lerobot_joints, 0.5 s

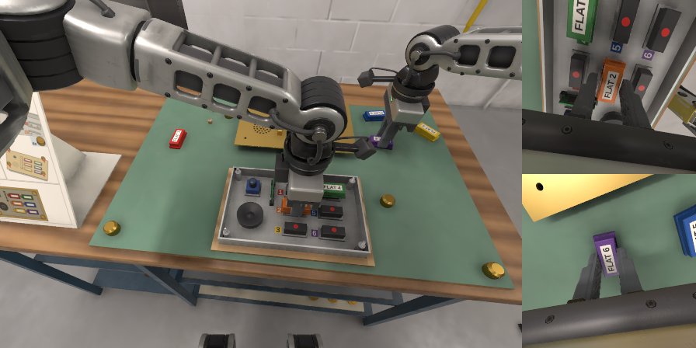R joints 94 42 -115 75 -81 69 132, 527 -287 36, 0 0 -100, 98 -20 0, 21. L joints 94 1 -108 97 -88 72 -1, 345 -66 54, 0 0 -100, -100 10 0, 29. Torso joints 424. Base. Head 0 53. Camera 114 0 448, 60 0 -80, 0 -100 0
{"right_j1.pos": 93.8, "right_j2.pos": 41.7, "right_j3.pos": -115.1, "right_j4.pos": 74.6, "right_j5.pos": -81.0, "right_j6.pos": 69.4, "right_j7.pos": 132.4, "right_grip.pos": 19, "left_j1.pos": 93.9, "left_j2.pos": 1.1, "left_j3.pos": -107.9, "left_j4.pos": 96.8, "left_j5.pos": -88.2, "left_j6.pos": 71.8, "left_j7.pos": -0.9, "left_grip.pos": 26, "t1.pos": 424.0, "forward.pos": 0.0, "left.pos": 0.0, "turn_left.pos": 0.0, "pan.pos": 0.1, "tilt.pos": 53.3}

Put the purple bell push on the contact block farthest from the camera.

{"right_j1.pos": 100.0, "right_j2.pos": 45.3, "right_j3.pos": -113.0, "right_j4.pos": 84.0, "right_j5.pos": -81.4, "right_j6.pos": 75.1, "right_j7.pos": 123.0, "right_grip.pos": 0, "left_j1.pos": 96.8, "left_j2.pos": 4.4, "left_j3.pos": -105.6, "left_j4.pos": 98.4, "left_j5.pos": -85.3, "left_j6.pos": 74.2, "left_j7.pos": 1.1, "left_grip.pos": 29, "t1.pos": 424.1, "forward.pos": 0.0, "left.pos": 0.0, "turn_left.pos": 0.0, "pan.pos": 0.1, "tilt.pos": 53.3}
